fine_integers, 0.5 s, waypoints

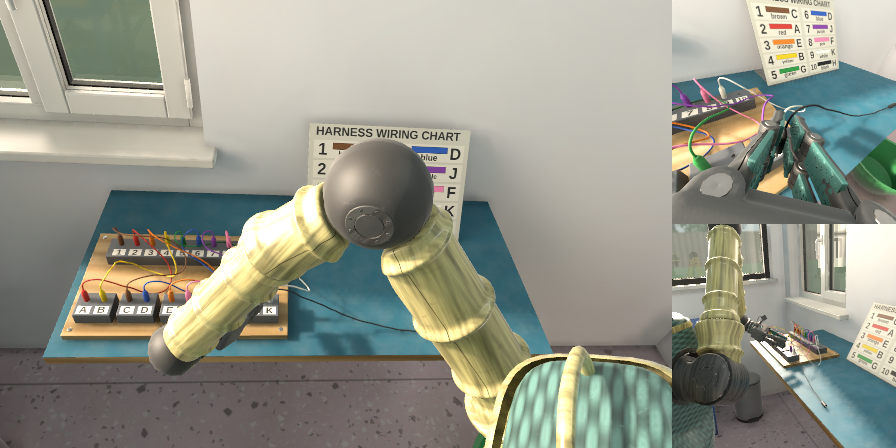R 636 -198 108, 9 -90 -43, -98 0 -21, 11. Base. Camera 203 246 931, 37 -62 -69, -81 -58 10
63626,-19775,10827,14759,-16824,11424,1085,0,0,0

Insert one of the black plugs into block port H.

68450,-17025,10324,14803,-11070,14153,0,-20,3,6
